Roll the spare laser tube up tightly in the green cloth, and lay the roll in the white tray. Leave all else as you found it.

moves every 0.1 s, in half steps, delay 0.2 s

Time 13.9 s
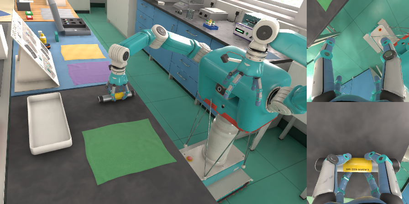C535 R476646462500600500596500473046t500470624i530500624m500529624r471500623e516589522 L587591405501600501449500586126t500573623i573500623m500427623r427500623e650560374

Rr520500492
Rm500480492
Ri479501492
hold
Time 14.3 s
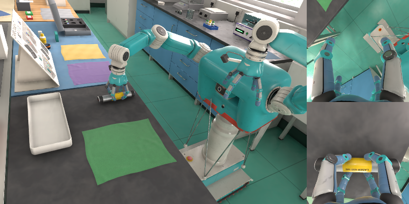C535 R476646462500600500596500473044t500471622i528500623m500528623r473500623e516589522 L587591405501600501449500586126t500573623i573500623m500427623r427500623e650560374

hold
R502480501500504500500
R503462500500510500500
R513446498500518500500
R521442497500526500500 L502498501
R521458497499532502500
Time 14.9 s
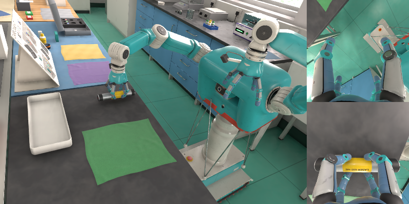C535 R476641462500600500595500468044t500471622i528500623m500528623r473500623e517587522 L587591405501600501449500586126t500573623i573500623m500427623r427500623e650560375

R521480497499534502500
R524492497500536500500
R527494497498538499500e506480505
R530494497498538499500
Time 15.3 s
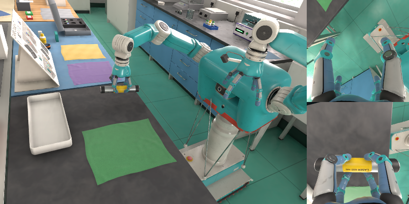C535 R481635461500600500584500446044t500471622i528500623m500528623r473500623e518583523 L587592405501600501449500586126t500573623i573500623m500427623r427500623e649560374

R531494495500538500500i479501492r520501492
R532496494500536500500i479501492r520501492
R532496494500538500500i479501492r520501492
R532496497499538502500i479501492r520501492
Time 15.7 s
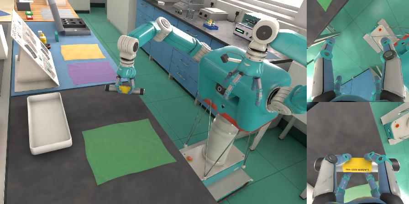C535 R486634460500600500568500427044t500471622i528500623m500528623r473500623e519579524 L587592405501600501449500586126t500573623i573500623m500427623r427500623e649559375

R532494497499538502500i479502492r520502492
R531494495498538499500i479502492r520502492e510482501
R531496495498536499500i479502492r520502492e510482498
R528496495500530500500i479502492r520502492e508486499
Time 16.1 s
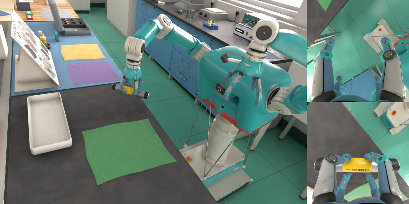C535 R493634459499600500545500411044t500471622i528500623m500528623r473500623e521576526 L587592405501600501449500586126t500573623i573500623m500427623r427500623e650559374

R521494497500522500500i479502492r520502492e507490498
R511496499500512500500i479502492r520502492
Ri479502492r520502492
Ri479502492r520502492
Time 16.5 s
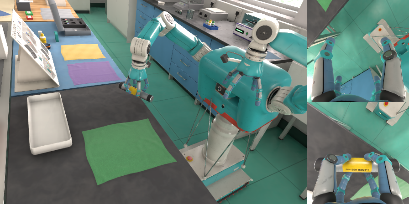C535 R498634458500600500523500403044t500471622i528500623m500528623r473500623e523573526 L587592405501600501449500586126t500573623i573500623m500427623r427500623e650559374

Ri479502492r520502492
Ri479502492r520502492
Ri479502492r520502492 B507500505
Ri479502492r520502492 B518500513
Ri479502492r520502492 L497500497500500500500 B529501523
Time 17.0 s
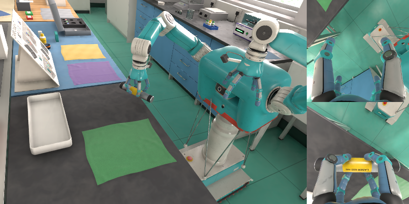C535 R498634458500600500522500402044t500471622i528500623m500528623r473500623e523573526 L587592405501600501449500586126t500573623i573500623m500427623r427500623e650560374

R501498498i479502492r520502492 B541502531
R503496497i479502492r520502492 L501498498 B550503534
Ri479502492r520502492 B557505537
Ri479503492r520503492 B562506538
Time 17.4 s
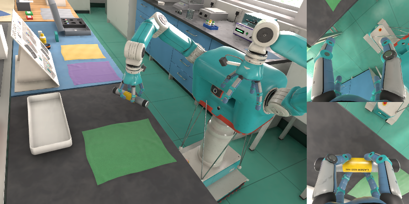C535 R491634443500600500528500404044t500471622i528500623m500528623r473500623e511573512 L583591396500600500443500582126t500573623i573500623m500427623r427500623e647560369

Ri479503492r520503492 B564507532
Ri479503492m501480492r520503492 B563508526
Ri479503492m501480492r520503492 B559509520
Ri479503492m501480492r520503492 B552509514
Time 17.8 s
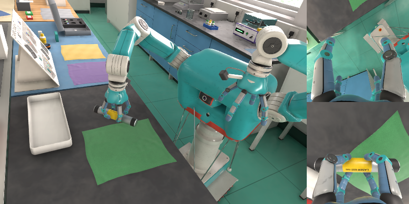C535 R480634407500600500543500410044t500471622i528500623m500528623r473500623e488573478 L577592375500600500431500572126t500573623i573500623m500427623r427500623e645560359

R502492504i479503492m501480492r520503492 B543510506
Ri479503492m501480492r520503492 B533511498
Ri479503492m501480492r520503492 B522511490
Ri479503492m501480492r520503492 L502496504
